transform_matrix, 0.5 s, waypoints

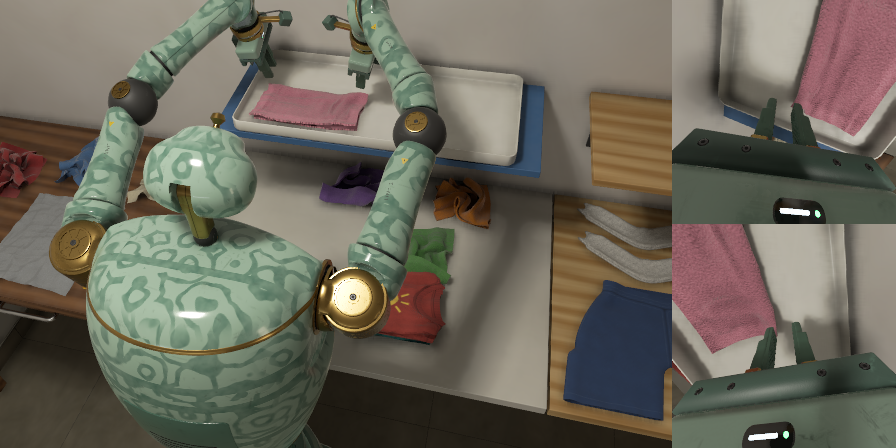R 656 -122 411, 31 14 -94, 95 -5 31, 23. L 657 98 409, 30 -14 -94, -95 -5 -30, 22. Base. Camera -475 -379 1217, 64 19 -74, 24 -97 -4
right matrix: 0.003 0.950 0.311 0.656 0.989 -0.048 0.137 -0.122 0.145 0.307 -0.941 0.411; gripper: 0.023
left matrix: 0.004 -0.953 0.303 0.657 -0.989 -0.049 -0.141 0.098 0.149 -0.300 -0.942 0.409; gripper: 0.022
base: 0.000 0.000 0.000

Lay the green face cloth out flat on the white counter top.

right matrix: 0.004 0.951 0.310 0.594 0.955 -0.095 0.281 -0.144 0.297 0.295 -0.908 0.448; gripper: 0.034
left matrix: 0.002 -0.950 0.313 0.595 -0.955 -0.095 -0.282 0.104 0.297 -0.298 -0.907 0.447; gripper: 0.034
